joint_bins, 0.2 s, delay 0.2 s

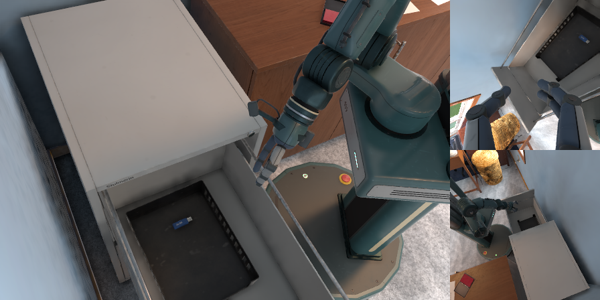R joints 48 -101 6 134 14 2 145, 377 194 493, 37 50 -78, -16 -79 -59, 39, tips 0 -29 122, 10 25 123, -10 25 123. Torso joints 540. Camera 512 586 1134, -8 -56 -82, -99 -2 12

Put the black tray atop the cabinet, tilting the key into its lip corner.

128 134 165 113 147 129 131 70 128 128 128 128 130 128 128 130 128 128
